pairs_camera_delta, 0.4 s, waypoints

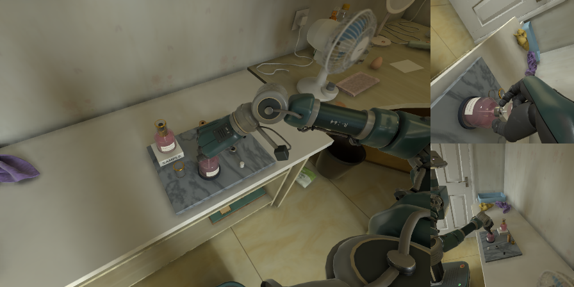R -17 29 552, -24 30 92, -85 39 -35, 14, tips 14 27 124, 15 68 125, 6 44 64, -10 43 57, -22 41 52. Camera 541, 0 -64 -77

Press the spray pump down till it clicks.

position x=+2 y=-14 z=-16 rotation rx=+0.0 ry=-0.2 rz=+0.2 grip=+3 thumb thumb_x=+1 thumb_y=-2 thumb_z=+0 index index_x=+0 index_y=+1 index_z=+0 middle middle_x=+0 middle_y=+1 middle_z=+7 ring ring_x=+1 ring_y=-3 ring_z=+7 little little_x=+1 little_y=-2 little_z=+6
